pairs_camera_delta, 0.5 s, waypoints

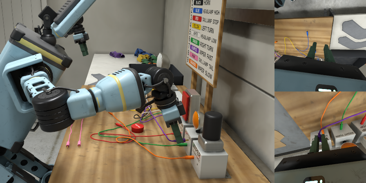R 132 148 913, 33 89 31, -4 -31 95, 10. L -314 -229 1734, 23 94 24, 18 -28 94, 26. Base. Camera 519, 3 -95 -30

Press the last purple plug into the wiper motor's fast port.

R: position x=+10 y=+62 z=-4 rotation rx=-0.2 ry=-1.8 rz=-0.9 grip=-10 | L: position x=+0 y=+0 z=+0 | base forward=+0 left=+0 turn_left=+0.0
